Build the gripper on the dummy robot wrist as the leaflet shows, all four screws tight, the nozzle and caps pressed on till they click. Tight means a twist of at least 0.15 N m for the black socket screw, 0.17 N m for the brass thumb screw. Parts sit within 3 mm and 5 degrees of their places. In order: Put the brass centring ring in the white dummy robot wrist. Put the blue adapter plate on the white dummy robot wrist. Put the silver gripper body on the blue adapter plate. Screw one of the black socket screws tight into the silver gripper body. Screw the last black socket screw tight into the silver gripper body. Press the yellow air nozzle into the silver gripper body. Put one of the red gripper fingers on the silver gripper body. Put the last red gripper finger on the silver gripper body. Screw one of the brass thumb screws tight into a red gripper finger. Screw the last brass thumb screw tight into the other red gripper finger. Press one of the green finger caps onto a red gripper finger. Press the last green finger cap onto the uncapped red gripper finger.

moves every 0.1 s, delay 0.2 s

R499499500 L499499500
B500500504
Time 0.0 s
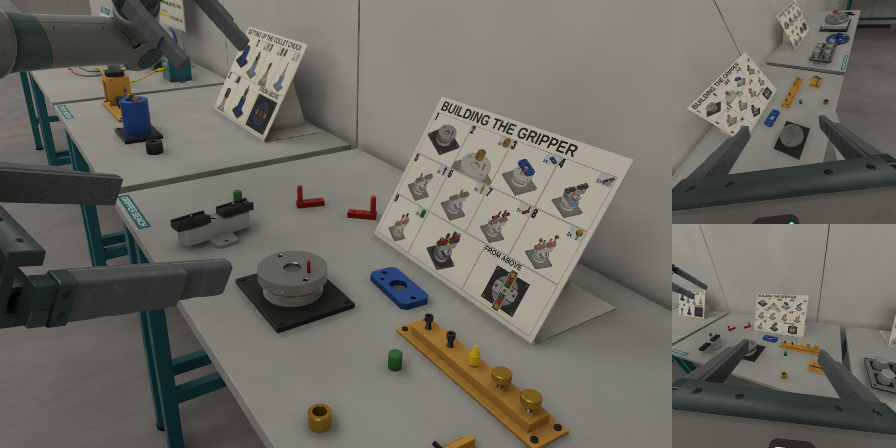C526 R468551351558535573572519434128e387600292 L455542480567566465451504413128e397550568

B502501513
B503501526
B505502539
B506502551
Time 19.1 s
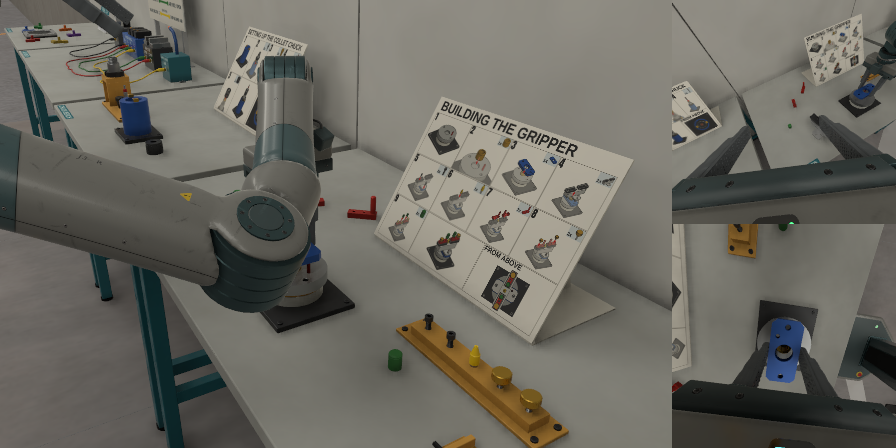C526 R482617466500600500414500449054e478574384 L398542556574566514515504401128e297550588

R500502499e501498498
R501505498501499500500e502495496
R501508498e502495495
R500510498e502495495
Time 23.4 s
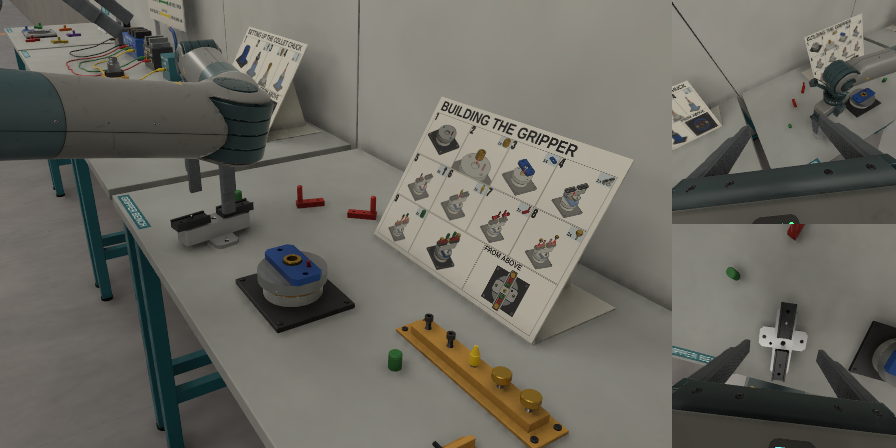C526 R439620521500600499563499422123e465556440 L397543556574566514516504401128e298550588

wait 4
R499499498
R499499497
hold
hold
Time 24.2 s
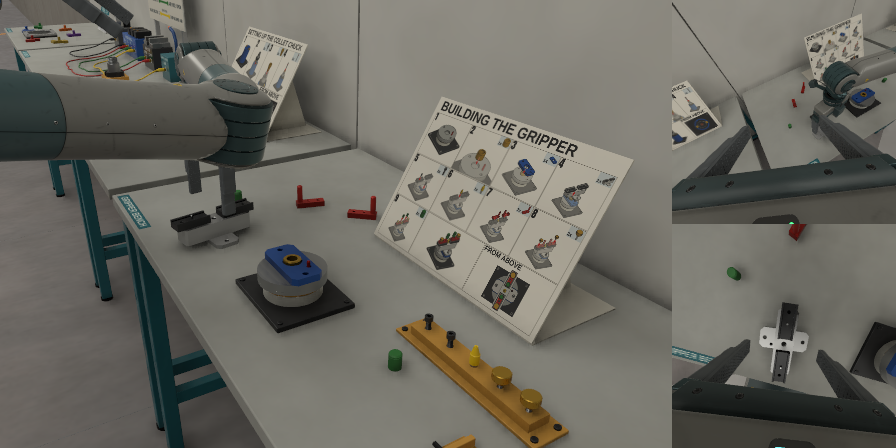C526 R439621521500600500563500423123e465557440 L397543556574566514516504401128e297550588

hold
hold
R500503499
R500508500500500500460
R500517500501500500460
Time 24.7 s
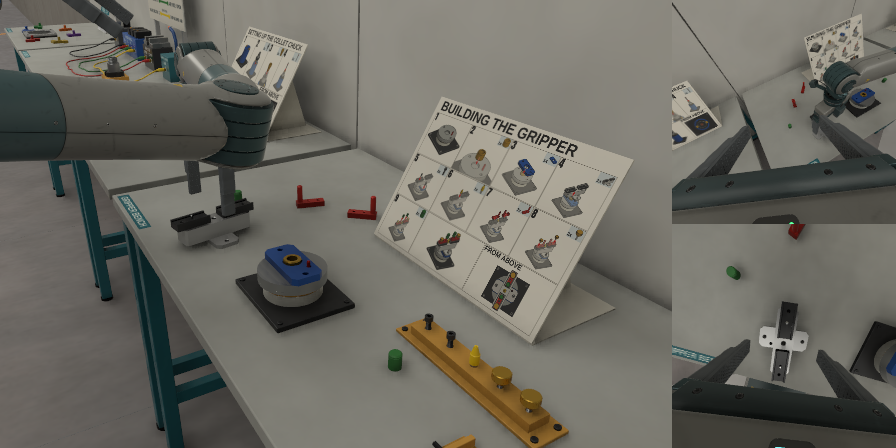C526 R439621521500600500563500423123e465557440 L397542556574566514515504401128e297550588

R500525501501500500460
R501530500501500499487
R501529500
R500524499
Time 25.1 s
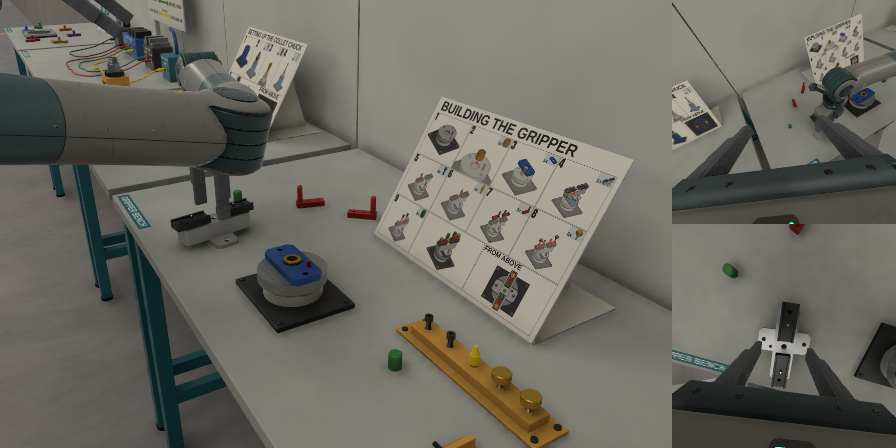C526 R439626521500600500563500423070e464559439 L397543556574566514515504401128e297550588

R500517499
hold
hold
hold
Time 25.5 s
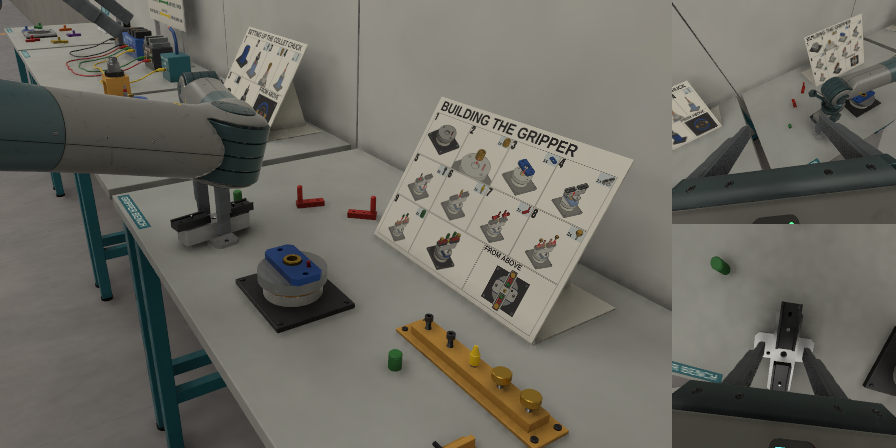C526 R439634521501600500563500423070e463564439 L397542556574566514515504401128e297550588

R499500499500500500460
R499499499500500500460
R499499499500500500460
R500499498500500500490
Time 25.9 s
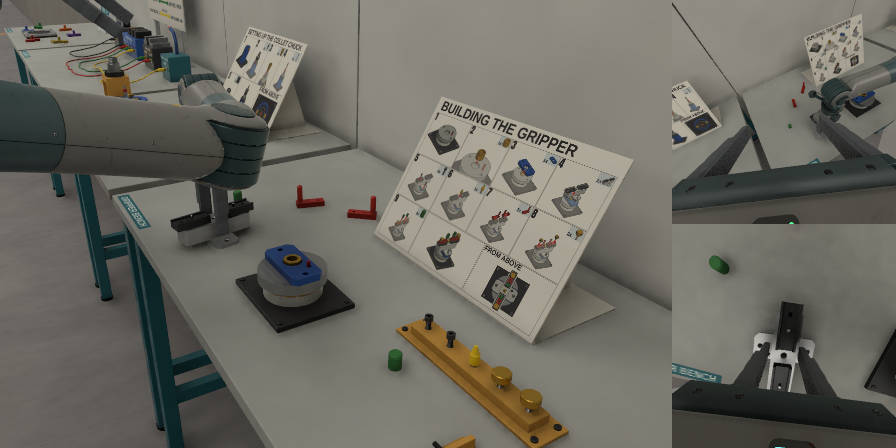C526 R439635521501600500563500423041e463564439 L397542556574566514515504401128e297550588

R500499498500500500490
R500499498500500500490
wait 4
R499494499
R500487498500498500500
R504473493500490500500
R510459486500480500500
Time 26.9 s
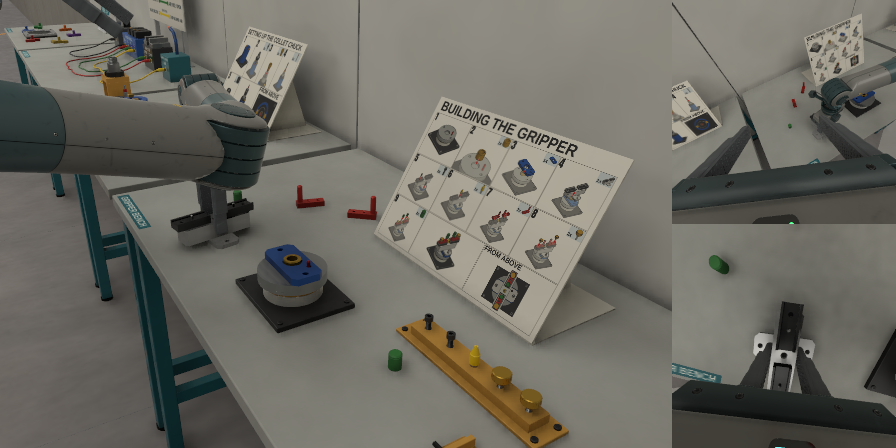C526 R439635521501600500563500423042e463564439 L397543556574566514515504401128e297550588

R517454477501463500500
R523454469500449500500
R526461464500439500500
R528466462500435500500
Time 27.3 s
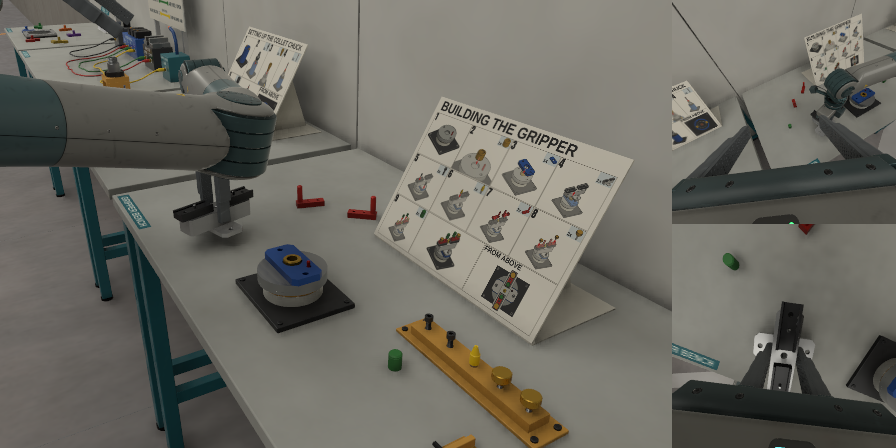C526 R442626518500600500576500435042e467559436 L397543556574566514515504401128e297550588

R529471460500433500500
R530474459500433500500
R530477458500432500500
R531479458500432500500
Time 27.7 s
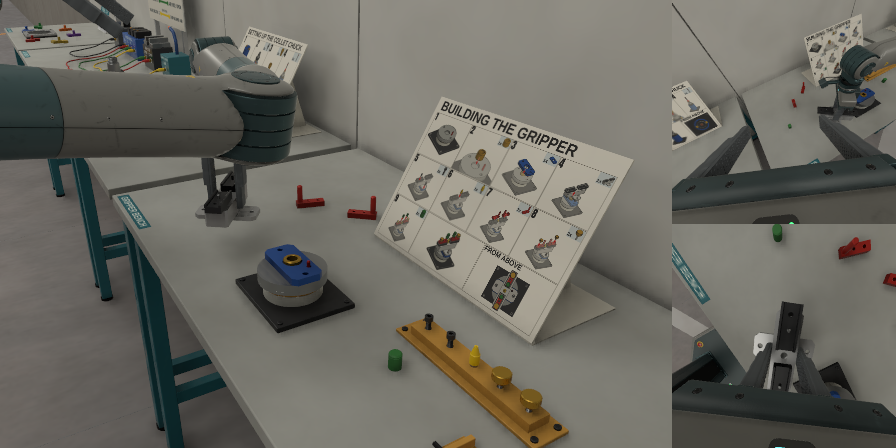C526 R450616507500600501600500497042e474550425 L398543556574566514515504401128e297550588

R531482457500432500500
R532484457500432500500
R532487456499432500500
R532489456500433499500
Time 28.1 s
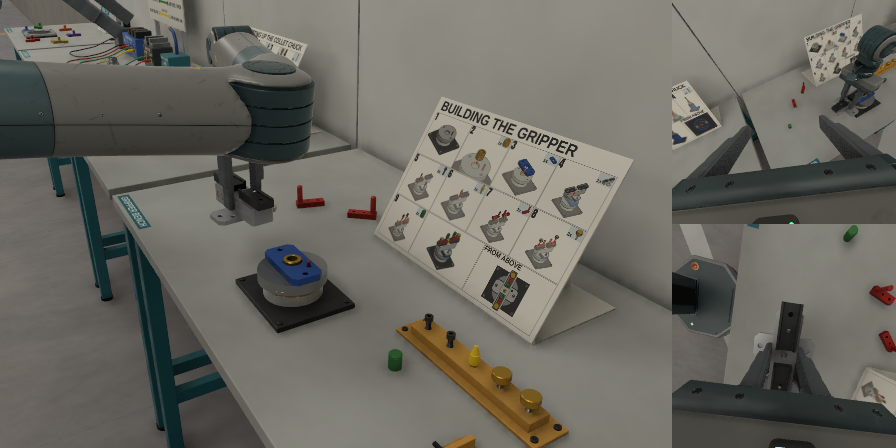C526 R460610494500600501576500565042e480545411 L398542556574566514515504401128e297550588

R532492456500433499500
R533494455500434500500
R533499455499440500500
R532504456499450500500
